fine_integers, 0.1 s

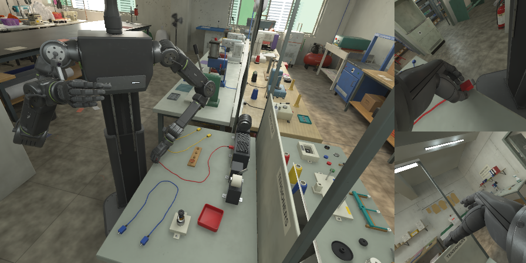R 465 -79 594, 21 98 2, 92 -20 33, 81, tips 13 -10 103, 18 89 104, 3 90 105, -11 90 102, -24 88 86. L 122 133 21, -19 -8 -98, -38 93 0, 24, tips 13 -21 104, 18 -58 105, 3 -58 105, -10 -58 102, -23 -59 92. Base. Camera 1001 -85 798, -74 39 -54, 42 90 8
46502,-7871,59372,-12024,-13611,-16109,8060,1252,-1035,10329,1775,8898,10427,330,8962,10528,-1055,8990,10218,-2364,8785,8576,12234,13349,2089,5615,-28878,637,2396,1252,-2138,10437,1786,-5817,10498,321,-5773,10499,-1015,-5827,10177,-2306,-5883,9153,0,0,0

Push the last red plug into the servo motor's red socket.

46532,-7851,59369,-12018,-13607,-16114,8060,1252,-1034,10329,1776,8898,10428,330,8961,10528,-1055,8989,10218,-2363,8785,8576,11928,13276,1433,5678,-28909,649,1619,1252,-2538,10437,1786,-5410,10499,321,-5268,10500,-1015,-5424,10177,-2306,-5377,9154,6,4,-1
